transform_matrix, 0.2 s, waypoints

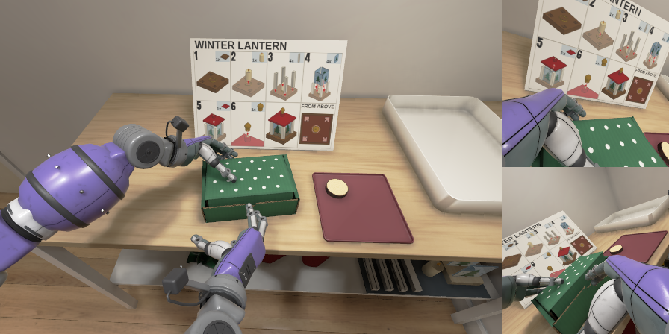R 400 66 90, 72 48 -50, 56 -83 0, 96, tips 15 -12 123, 24 106 124, 6 106 125, -10 40 66. L 568 71 79, -9 -78 -61, -96 -10 28, 91, tips 15 6 125, 21 -99 125, 4 -100 125, -12 -100 122. Base. Head 3 48. Camera 176 4 512, 67 3 -74, 5 -100 0
right matrix: 0.414 0.556 0.721 0.400 0.281 -0.831 0.480 0.066 0.866 0.003 -0.500 0.090; gripper: 0.096; thumb: 0.015 -0.012 0.123; index: 0.024 0.106 0.124; middle: 0.006 0.106 0.125; ring: -0.010 0.040 0.066
left matrix: 0.279 -0.956 -0.092 0.568 -0.613 -0.103 -0.783 0.071 0.739 0.275 -0.615 0.079; gripper: 0.091; thumb: 0.015 0.006 0.125; index: 0.021 -0.099 0.125; middle: 0.004 -0.100 0.125; ring: -0.012 -0.100 0.122
base: 0.000 0.000 0.000
head: 0.051 0.840

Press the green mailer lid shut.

left matrix: 0.275 -0.957 -0.090 0.569 -0.617 -0.104 -0.780 0.072 0.738 0.270 -0.619 0.077; gripper: 0.088; thumb: 0.009 0.004 0.125; ring: -0.012 -0.099 0.122
